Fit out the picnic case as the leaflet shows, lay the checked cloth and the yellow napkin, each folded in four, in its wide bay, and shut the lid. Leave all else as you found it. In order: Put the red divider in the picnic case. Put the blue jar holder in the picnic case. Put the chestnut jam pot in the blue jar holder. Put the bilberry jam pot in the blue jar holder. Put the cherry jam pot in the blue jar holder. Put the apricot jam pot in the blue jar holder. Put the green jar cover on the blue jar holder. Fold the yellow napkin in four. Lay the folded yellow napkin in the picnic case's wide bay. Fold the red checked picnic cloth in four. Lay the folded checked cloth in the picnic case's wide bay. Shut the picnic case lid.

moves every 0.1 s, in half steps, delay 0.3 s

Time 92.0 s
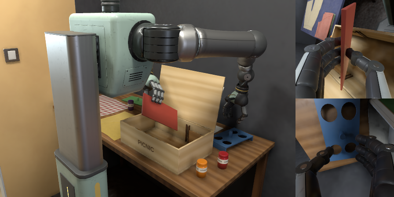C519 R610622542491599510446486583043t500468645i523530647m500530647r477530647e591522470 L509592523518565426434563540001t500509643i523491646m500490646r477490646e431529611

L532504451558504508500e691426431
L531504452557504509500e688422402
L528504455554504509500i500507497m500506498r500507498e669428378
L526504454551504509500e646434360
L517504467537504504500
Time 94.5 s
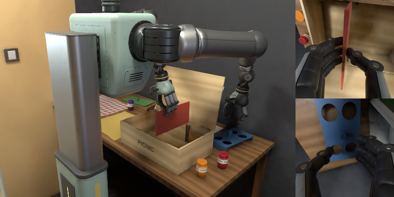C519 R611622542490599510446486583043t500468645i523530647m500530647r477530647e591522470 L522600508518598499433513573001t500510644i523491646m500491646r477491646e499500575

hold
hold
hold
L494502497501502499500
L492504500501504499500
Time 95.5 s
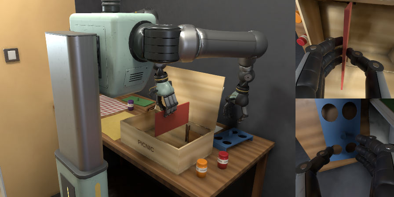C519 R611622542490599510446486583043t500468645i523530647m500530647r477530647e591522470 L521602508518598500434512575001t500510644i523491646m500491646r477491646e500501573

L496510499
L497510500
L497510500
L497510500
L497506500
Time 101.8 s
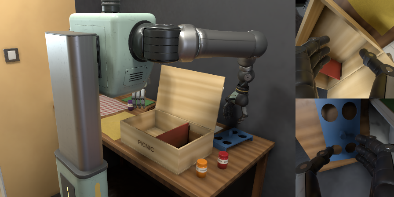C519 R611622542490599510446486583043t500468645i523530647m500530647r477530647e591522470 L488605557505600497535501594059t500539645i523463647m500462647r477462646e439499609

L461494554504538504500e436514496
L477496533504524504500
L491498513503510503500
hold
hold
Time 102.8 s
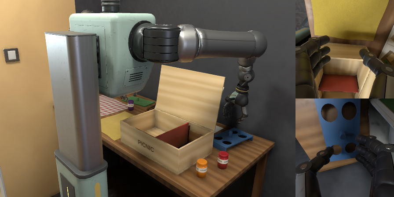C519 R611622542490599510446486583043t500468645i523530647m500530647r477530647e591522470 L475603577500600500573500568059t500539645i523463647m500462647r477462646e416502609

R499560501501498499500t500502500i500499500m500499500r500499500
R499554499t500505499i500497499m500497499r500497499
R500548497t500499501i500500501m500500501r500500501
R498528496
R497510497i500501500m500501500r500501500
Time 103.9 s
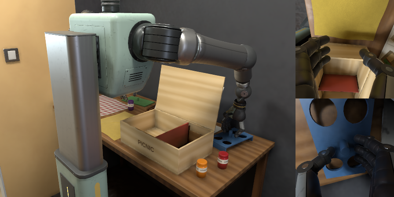C519 R611643543491599510445486583036t500472645i523526647m500526647r477526647e587535476 L475603577500600500573500568059t500539645i523463647m500462647r477462646e416502609

Rt500505500i500495500m500495500r500495500
Rt500505500i500495500m500495500r500495500
Rt500505500i500495500m500495500r500495500
Rt500505500i500495500m500495500r500495500
Rt500505500i500495500m500495500r500495500
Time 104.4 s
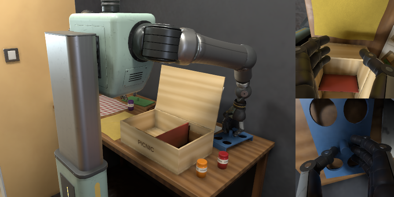C519 R611643543491599510445486583021t500479645i523518647m500518647r477518647e587535476 L475603577500600500573500568059t500539645i523463647m500462647r477462646e416502609

Rt500505500i500495500m500495500r500495500
Rt500501500i500495500m500499500r500495500
Rt500499500i500495500r500495500
Ri500494500r500495500
Ri500495500r500495500
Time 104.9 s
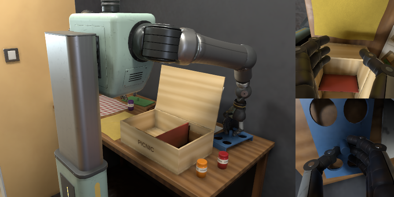C519 R611643543491599510445486583011t500485645i523512647m500514647r477512647e587535476 L475603577500600500573500568059t500539645i523463647m500462647r477462646e416502609

Rt500506498i500499499m500496498r500499499
Rt500509497i500499498m500494498r500498498
hold
Rt500508497i500498499m500494498
Rt500508497i500497499m500492498r500499500
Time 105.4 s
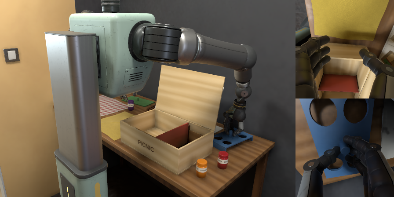C519 R611643543491599510445486583011t500484645i523506646m500513647r477506646e587535476 L475603577500600500573500568059t500539645i523463647m500462647r477462646e416502609

Rt500509496i500496498m500491497r500498499
hold
R500494497i500497499
R500482497
R498470496t500508497
R497464497
R497466497t500509497m500490496
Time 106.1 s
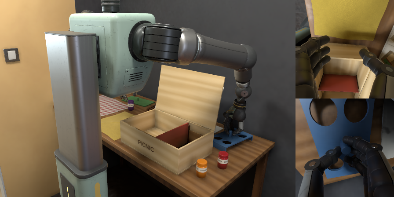C519 R611641543491599510445486583008t500488644i523505645m500514647r477503644e587534476 L475603577500600500573500568059t500539645i523463647m500462647r477462646e416502609

R499476499t500510496i500497499m500489496r500499500
Rt500512495i500496498m500488495r500498499
hold
Rt500512495i500495498m500487495r500498499
hold
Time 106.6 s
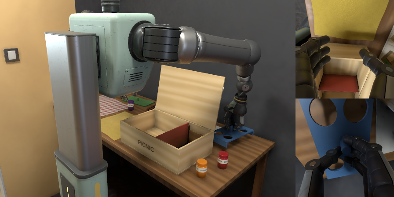C519 R611635543491599510445486583008t500488644i523505645m500514647r477503644e589530474 L475603577500600500573500568059t500539645i523463647m500462647r477462646e416502609

R498498496
hold
R498500496
hold
hold
hold
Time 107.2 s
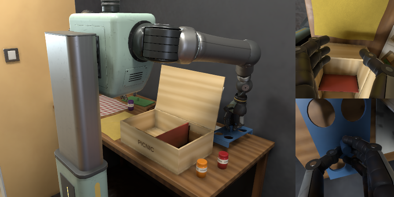C519 R611635543491599510445486583007t500489644i523504645m500513647r477501643e589531474 L475603577500600500573500568059t500539645i523463647m500462647r477462646e416502609

R498466496
R502436491
R523426472e515452475
R543434447500498503500
R559454421500496503500
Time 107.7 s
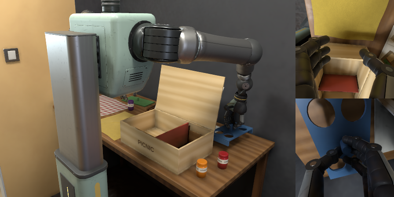C519 R611629542491599510445486583007t500489644i523504645m500513647r477501643e591527471 L475603577500600500573500568059t500539645i523463647m500462647r477462646e416502609

R557472406500494503500
R528466396500494503500
R496446398501494501500
R472438409501496501500m500486494
R461440424500496503500e501466416
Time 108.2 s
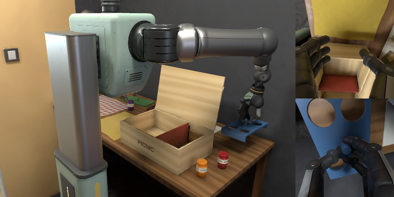C519 R623615519489599510442485580007t500489644i523504645m500513647r477501643e596518454 L475603577500600500573500568059t500539645i523463647m500462647r477462646e416502609

R465450441
R473464459499498501500
R485480478499498501500
hold
R499498499
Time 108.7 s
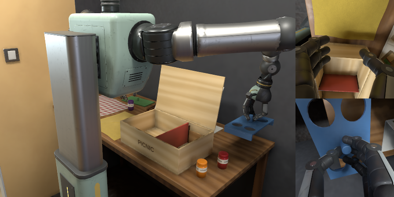C519 R616602502488599511440484578007t500489644i523504645m500513647r477501643e597510430 L475603577500600500573500568059t500539645i523463647m500462647r477462646e416502609

hold
hold
hold
R497496500
hold
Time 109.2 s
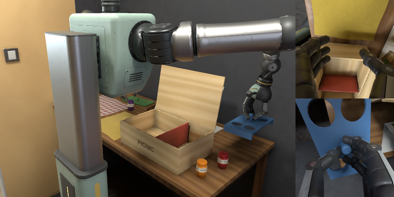C519 R616602502487599510439484578007t500489644i523504645m500513647r477501643e597510429 L475603577500600500573500568059t500539645i523463647m500462647r477462646e416502609

hold
R497498500
Rt500511495i500497499m500485494
hold
B496500500
B483500499
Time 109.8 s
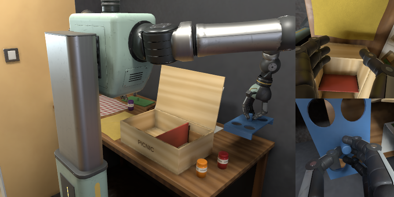C519 R616602502487599510439484578007t500489644i523504645m500513647r477501643e597510429 L475603577500600500573500568059t500539645i523463647m500462647r477462646e416502609

B470499498
B463499498
B468499498
B482500499
hold
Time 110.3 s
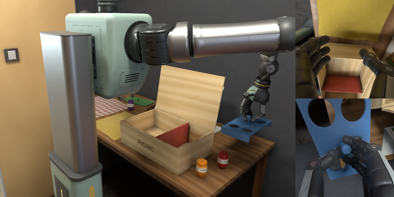C519 R608602494487599510440484578007t500489644i523504645m500513647r477501643e589510420 L468603569500600500573500568059t500539645i523463647m500462647r477462646e409502602

R515510516499500501500
hold
hold
hold
hold
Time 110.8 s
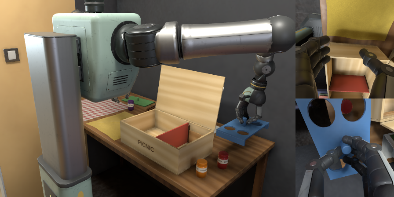C519 R606603492487599510440484578007t500489644i523504645m500513647r477501643e586510418 L466604568499600500573501568059t500539645i523463647m500462647r477462646e407502599

hold
R502502504
hold
R499498499
R476496481
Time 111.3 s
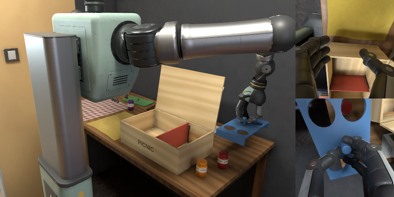C519 R604602490488599511440484578007t500489644i523504645m500513647r477501643e586510417 L464603566500600500573500568059t500539645i523463647m500462647r477462646e406502599

R453494463500500500500
R431496448t500510496m500485493
R415498445499500501500 L497498497
R398500461497500503500
R389500488e495500482
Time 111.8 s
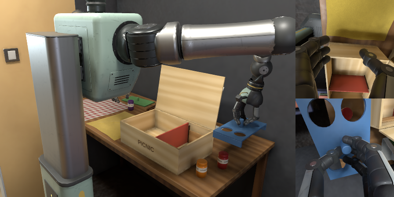C519 R596602484488599511440484578007t500489644i523504646m500513647r477501643e584511408 L464603566500600500573500568059t500539645i523463647m500462647r477462646e406502599

R388500519497500503500e505496521
R393500549497500503500e514498562
R403500571e518494590
R407500581499500501500
R417500579499500501500
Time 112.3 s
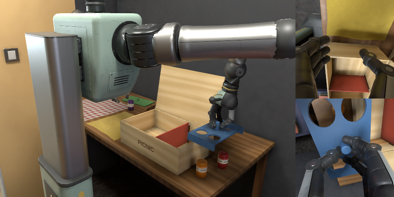C519 R568602484486599509440485579007t500488644i523504645m500513647r477501643e584511407 L464603566500600500573500568059t500539645i523463647m500462647r477462646e406502599

R424502572
R444514552
R465528530
R484524512
hold
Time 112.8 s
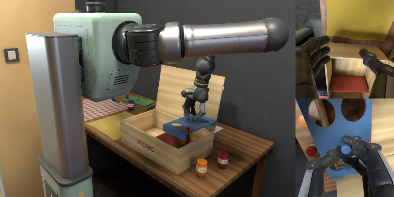C519 R546605504485599507441485579007t500488644i523504645m500513647r477501643e586512434 L464603566500600500573500568059t500539645i523463647m500462647r477462646e406502599

hold
hold
hold
hold
R500498497499500501500
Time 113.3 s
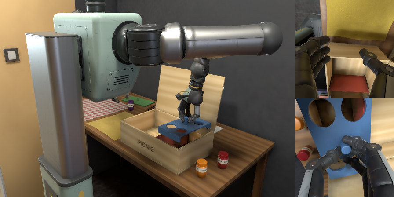C519 R544607505485598508441484579007t500488644i523504645m500513647r477501643e586514437 L464603566500600500573500568059t500539645i523463647m500462647r477462646e406502599

hold
hold
hold
R496502496
R494504495499500499500
R491506495497500497500
